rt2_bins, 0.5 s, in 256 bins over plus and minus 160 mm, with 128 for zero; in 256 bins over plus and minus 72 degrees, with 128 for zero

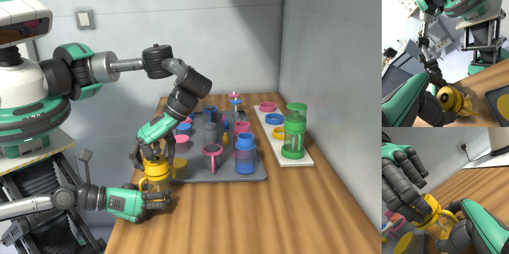R 545 108 36, -2 94 -34, 100 3 1, 51, tips 15 12 124, 24 77 125, 6 78 125, -10 43 56, -22 42 51. L 541 114 118, 2 -1 -100, 60 80 0, 53, tips 16 -13 124, 24 -81 125, 6 -81 125, -10 -43 56, -22 -42 51. Base. Camera 1083 -321 516, -63 66 -41, 74 67 -5

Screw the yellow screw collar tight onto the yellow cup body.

0 128 128 128 128 128 128 160 128 128 128 128 128 128 128 128 128 128 128 128 128 128 128 128 127 127 127 129 85 153 128 129 129 127 127 128 127 126 129 128 128 128 128 128 128 128 128 128
